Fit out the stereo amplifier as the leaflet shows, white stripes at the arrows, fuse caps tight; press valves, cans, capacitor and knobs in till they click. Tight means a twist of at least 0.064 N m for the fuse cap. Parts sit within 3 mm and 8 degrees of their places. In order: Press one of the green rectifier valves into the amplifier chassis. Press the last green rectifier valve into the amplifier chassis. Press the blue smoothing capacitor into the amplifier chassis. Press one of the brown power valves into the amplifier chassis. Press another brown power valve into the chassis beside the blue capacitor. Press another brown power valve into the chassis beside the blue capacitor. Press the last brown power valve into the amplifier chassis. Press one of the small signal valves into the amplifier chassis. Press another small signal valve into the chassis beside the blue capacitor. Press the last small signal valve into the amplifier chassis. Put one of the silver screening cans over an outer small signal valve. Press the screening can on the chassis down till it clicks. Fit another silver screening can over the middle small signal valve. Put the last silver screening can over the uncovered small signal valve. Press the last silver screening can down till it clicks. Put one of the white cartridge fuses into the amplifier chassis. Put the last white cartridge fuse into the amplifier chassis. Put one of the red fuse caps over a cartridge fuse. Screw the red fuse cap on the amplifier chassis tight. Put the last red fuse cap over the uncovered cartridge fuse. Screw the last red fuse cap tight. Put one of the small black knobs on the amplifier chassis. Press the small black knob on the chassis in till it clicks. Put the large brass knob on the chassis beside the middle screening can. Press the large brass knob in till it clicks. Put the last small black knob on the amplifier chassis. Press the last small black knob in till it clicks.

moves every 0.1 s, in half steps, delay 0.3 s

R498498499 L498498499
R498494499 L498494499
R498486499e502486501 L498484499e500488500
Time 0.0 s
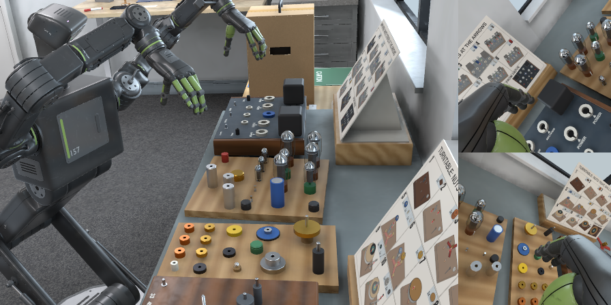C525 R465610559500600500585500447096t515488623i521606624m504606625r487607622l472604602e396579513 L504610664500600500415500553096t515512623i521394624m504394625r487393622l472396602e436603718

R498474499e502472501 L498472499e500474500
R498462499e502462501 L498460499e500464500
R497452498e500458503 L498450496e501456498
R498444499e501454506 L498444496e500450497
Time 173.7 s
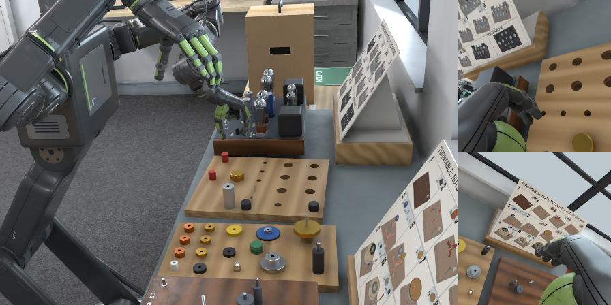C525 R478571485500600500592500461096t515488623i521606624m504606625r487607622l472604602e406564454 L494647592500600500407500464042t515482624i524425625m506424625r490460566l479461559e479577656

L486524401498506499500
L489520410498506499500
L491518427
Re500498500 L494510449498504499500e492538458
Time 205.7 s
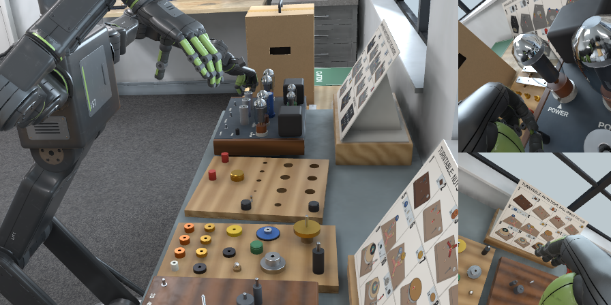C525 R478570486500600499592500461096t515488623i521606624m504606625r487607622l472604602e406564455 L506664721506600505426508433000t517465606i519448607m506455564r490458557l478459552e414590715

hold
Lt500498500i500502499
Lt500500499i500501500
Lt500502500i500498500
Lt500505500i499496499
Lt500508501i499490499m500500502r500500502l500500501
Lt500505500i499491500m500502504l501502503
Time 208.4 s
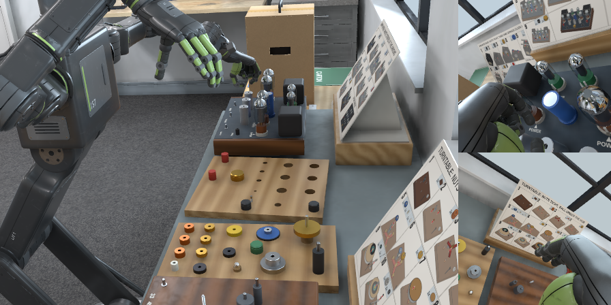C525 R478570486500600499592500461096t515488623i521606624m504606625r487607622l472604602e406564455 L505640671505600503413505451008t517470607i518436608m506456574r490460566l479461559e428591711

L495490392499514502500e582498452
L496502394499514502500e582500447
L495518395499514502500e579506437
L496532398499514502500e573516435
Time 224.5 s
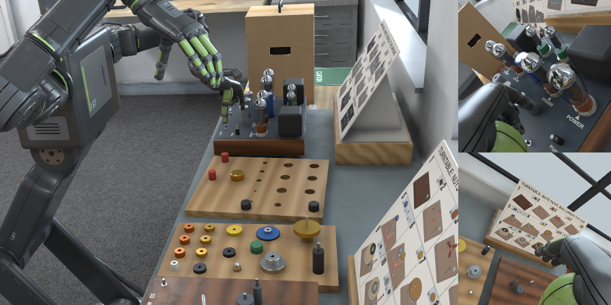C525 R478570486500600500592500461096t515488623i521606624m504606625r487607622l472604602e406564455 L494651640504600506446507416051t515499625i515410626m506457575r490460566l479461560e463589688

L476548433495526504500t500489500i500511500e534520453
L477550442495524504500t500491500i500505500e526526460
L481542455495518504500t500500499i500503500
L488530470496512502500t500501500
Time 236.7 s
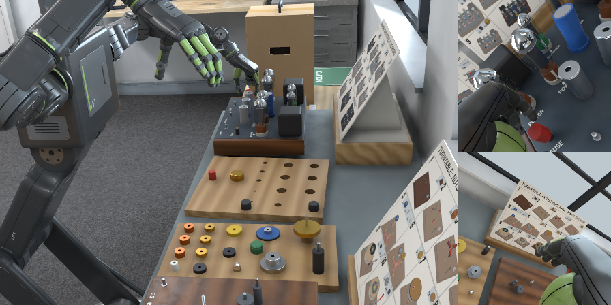C525 R478570486500600499592500461096t515488623i521606624m504606625r487607622l472604602e406564455 L505660721500600500407500537027t515482624i515423626m506457573r490460565l478461559e414592715

L497498498500452500500
L497496498500442500500
L500494497500438497500
L498496499500438497500
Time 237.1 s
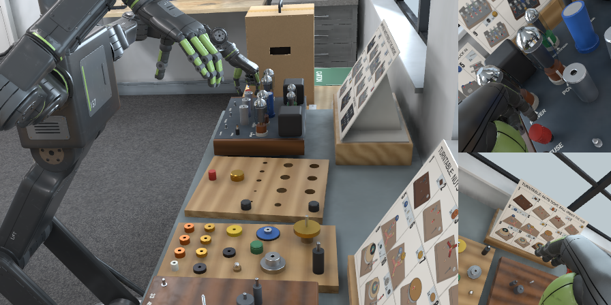C525 R478570486500600499592500461096t515488623i521606624m504606625r487607622l472604602e406564455 L506660721500600500403500524027t515482624i515423626m506457574r490460566l478461560e412593715

L494498495500454500500
L489500489
L483502482499494502500
L477504477
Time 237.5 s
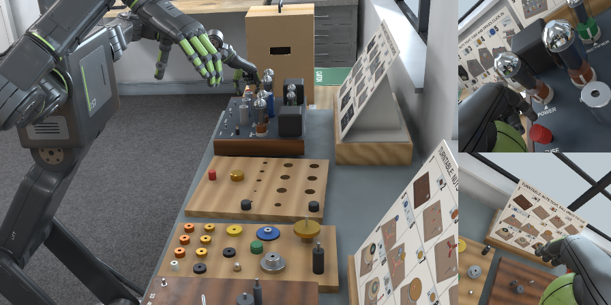C525 R478570486500600499592500461096t515488623i521606624m504606625r487607622l472604602e406564455 L505660721501600500403501477027t515482624i515423626m506457574r490460566l479461560e408593715

L474502478
L473500482
L473500489i500504500e473512499
L470498497i499506500
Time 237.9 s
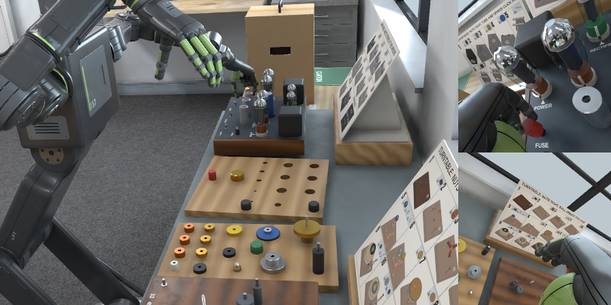C525 R478570486500600499592500461096t515488623i521606624m504606625r487607622l472604602e406564455 L502661718500600500404500471028t515482624i515423626m506457574r490460566l479461560e405593716

L472498506i499507499
L475500516
L483500525i498503499
L495500529i498499500
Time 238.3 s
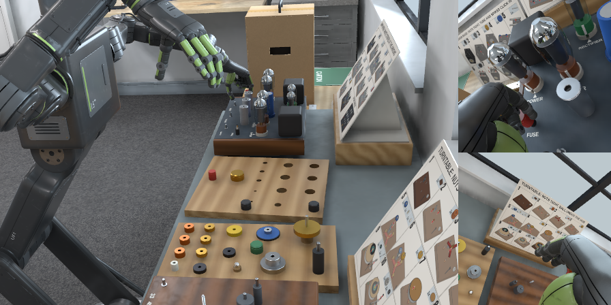C525 R478570486500600500592500461096t515488623i521606624m504606625r487607622l472604602e406564455 L497661714500600500404500472028t515482624i516422626m506457575r490460566l479461560e399595715

L508500529i498496500
L520500523i498493501
L527498514500500500500i498490501
L532498502i499488501
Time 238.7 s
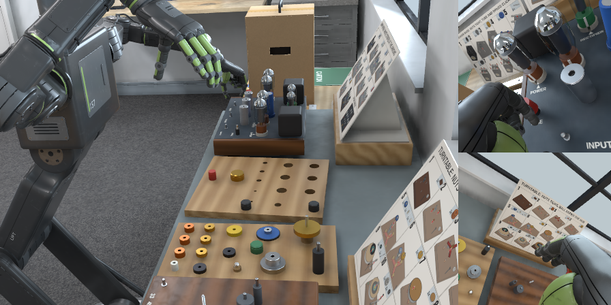C525 R477570486500600500592500461096t515488623i521606624m504606625r487607622l472604602e406564455 L494661718500600500404500472023t515482624i516432624m506457574r490460566l479461560e397595715

L530498490i499490501
L523496480i500494500
L513496477i501497500
L502496474i502501500
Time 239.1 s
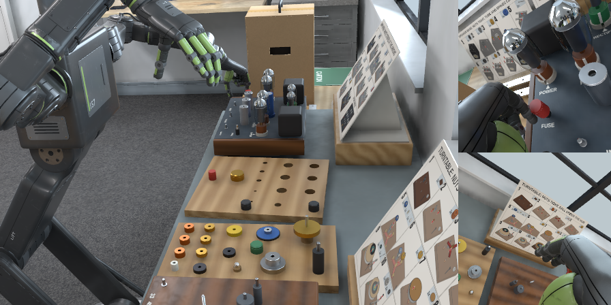C525 R478570486500600499592500461096t515488623i521606624m504606625r487607622l472604602e406564455 L497661722500600500404500471026t515482624i514425625m506457575r490460566l479461560e401594716

L492496478i502503500
L482496484i501504500
L476498489i501506500
L472498496i500507500
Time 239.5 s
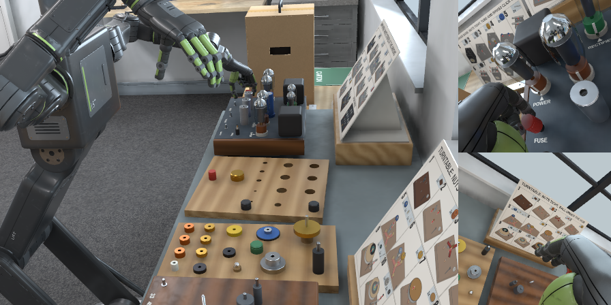C525 R478570486500600500592500461096t515488623i521606624m504606625r487607622l472604602e406564455 L501661717500600500404500472030t515482624i514418625m506457575r490460566l479461560e404593716

L472498506i500508500
L476500514i499507500
L484500523i498505499
L495500529
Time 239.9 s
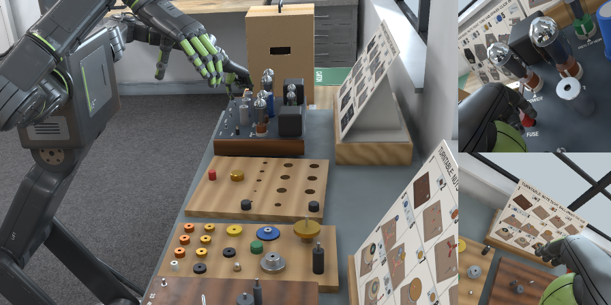C525 R478570486500600500592500461096t515488623i521606624m504606625r487607622l472604602e406564455 L497661714500600500404500472029t515482624i517421626m506457575r490460566l479461560e399594715

L506500528i497497500
L517500523i497493501
L526500515i498490501
L533498503i499488501
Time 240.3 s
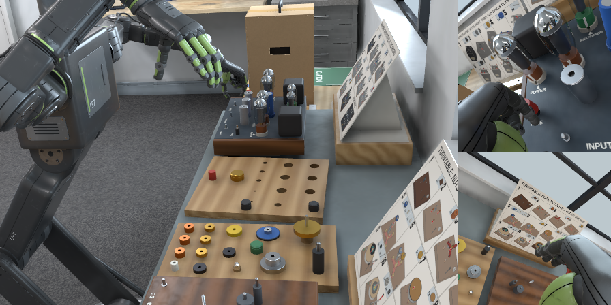C525 R478570486500600500592500461096t515488623i521606624m504606625r487607622l472604602e406564455 L494661718500600500404500472023t515482624i516433624m506457575r490460566l479461560e397594715

L530498490i499489500
L523496480i500492500
L513496477i501497500
L502494474
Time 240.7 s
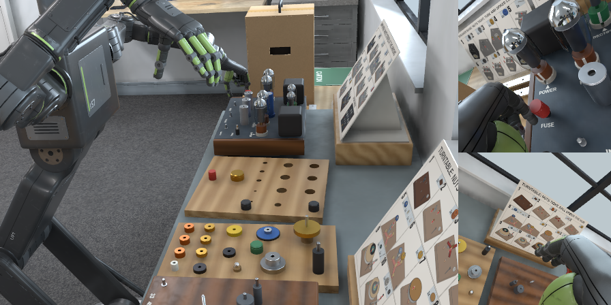C525 R478570486500600499592500461096t515488623i521606624m504606625r487607622l472604602e406564455 L498662722500600500404500471027t515482624i514424625m506457575r490460566l479461560e402593716

L492496478i501503500
L482498484i501504500e486508499
L476498489i501507500e476512499
L472498496i501508500
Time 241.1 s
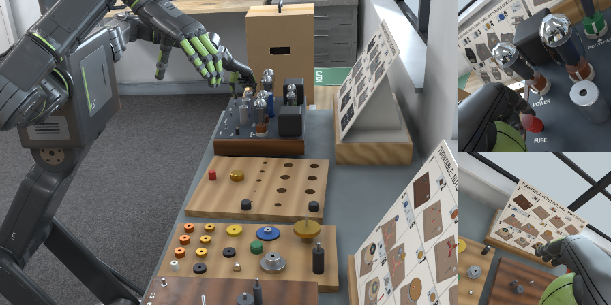C525 R478570486500600499592500461096t515488623i521606624m504606625r487607622l472604602e406564455 L501661717500600500404500472030t515482624i514418625m506457575r490460566l479461560e404593716

L472498506i500509500
L476500514i499508500
L484500523
L494502528
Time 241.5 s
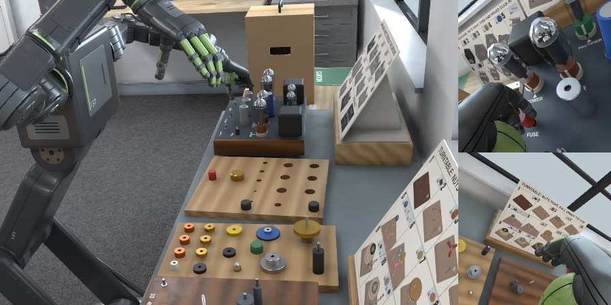C525 R478570486500600499592500461096t515488623i521606624m504606625r487607622l472604602e406564455 L498661714500600500404500472029t515482624i516419626m506457575r490460566l479461560e400595715

L506502528i498497500
L517500523i498494500
L519498515i498491500
L515498504i498488501
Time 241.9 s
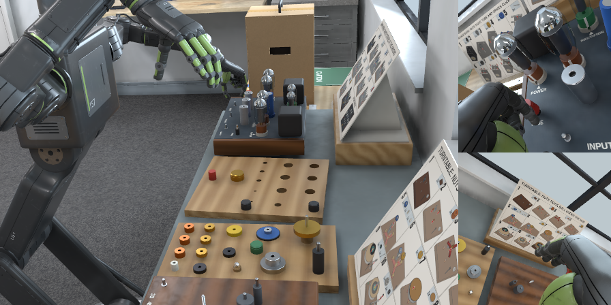C525 R478570486500600500592500461096t515488623i521606624m504606625r487607622l472604602e406564455 L494661718500600500404500472023t515482624i516432625m506457575r490460566l479461560e397595715

Li499489500
Li500492500
Li501495500
L504496495
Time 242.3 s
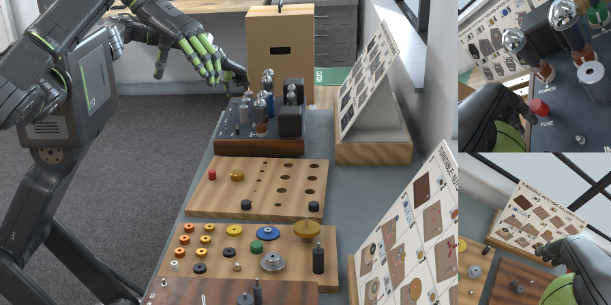C525 R478570486500600499592500461096t515488623i521606624m504606625r487607622l472604602e406564455 L496661722500600500404500471025t515482624i514427625m506457575r490460566l479461560e399594715

L508496496i502500501
L511496496
L512496497i502502500
L512496494i502503500
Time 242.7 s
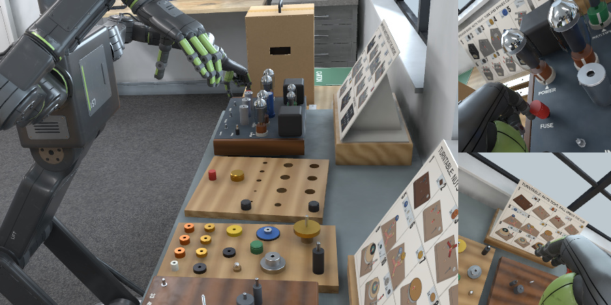C525 R478570486500600499592500461096t515488623i521606624m504606625r487607622l472604602e406564455 L497661721500600500404499471029t515482624i513420625m506457575r490460566l479461560e400594715

L512498491
L511496489i501503500
L511496486
L511496483i502502500
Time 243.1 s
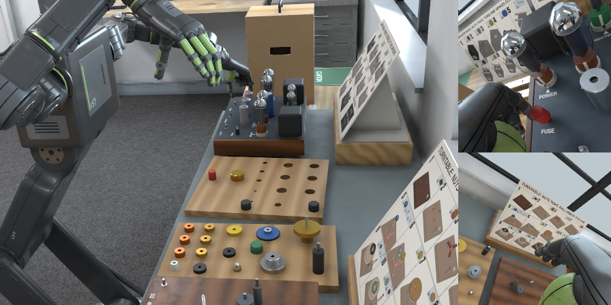C525 R478570486500600499592500461096t515488623i521606624m504606625r487607622l472604602e406564455 L499661722499600500404499471028t515482624i515421625m506457575r490460566l479461560e402594716

L509496482
L507496478
L505494474i503503500
L498496480
